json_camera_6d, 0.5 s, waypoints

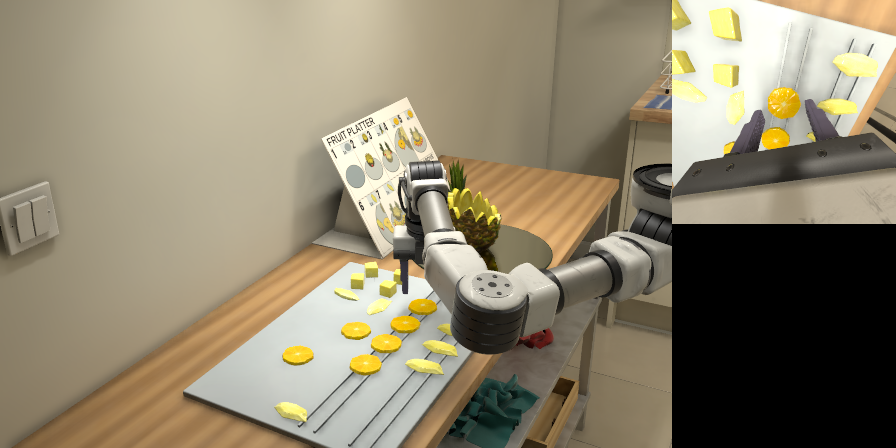R 166 119 1376, 5 87 48, 99 1 -12, 57. Base. Camera 718, -4 -92 -39
{"arm": {"position": [0.166, 0.119, 1.376], "rotation": [0.112, -0.484, 0.868, 0.993, 0.013, -0.121], "gripper": 0.057}, "base": [0.000, 0.000, 0.000]}

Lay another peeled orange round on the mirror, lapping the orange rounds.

{"arm": {"position": [0.166, 0.153, 1.389], "rotation": [0.112, -0.481, 0.870, 0.993, 0.014, -0.120], "gripper": 0.057}, "base": [0.000, 0.000, 0.000]}
